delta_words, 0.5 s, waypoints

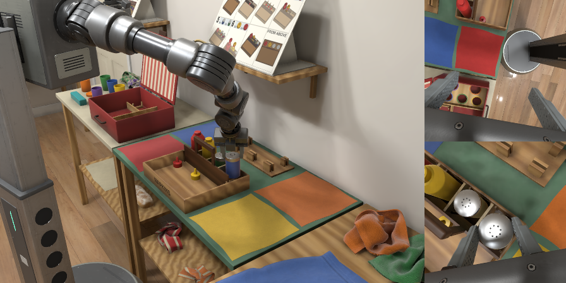R 50 706 1340, 6 90 44, 99 0 -13, 51. L -357 367 1617, 9 98 -15, -84 0 -54, 110. Base. Camera 842, -1 44 90, 100 3 0

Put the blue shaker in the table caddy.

R down 13 near 1 tipaway 0 close 6 L left 1 cw 1 B501500500
